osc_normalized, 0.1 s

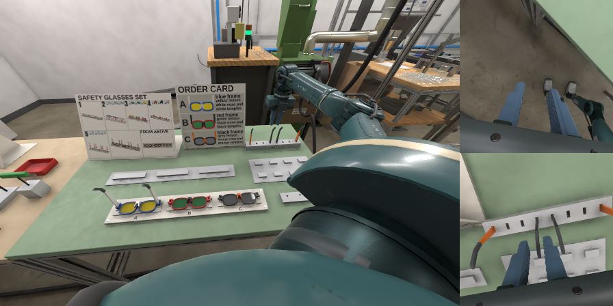R 444 -614 153, 2 1 -100, -55 -84 -2, 20. L 461 325 131, 0 0 -100, -9 -100 0, 32. Base. Head -40 42. Camera 94 -53 525, 57 -47 -67, -64 -77 0

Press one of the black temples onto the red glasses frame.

[0.002, 0.004, -0.101, 0.000, 0.000, -0.009, 0.64, 0.000, 0.000, 0.000, 0.000, 0.000, 0.000, 0.41, 0.000, 0.000, 0.000, 0.000, 0.000]
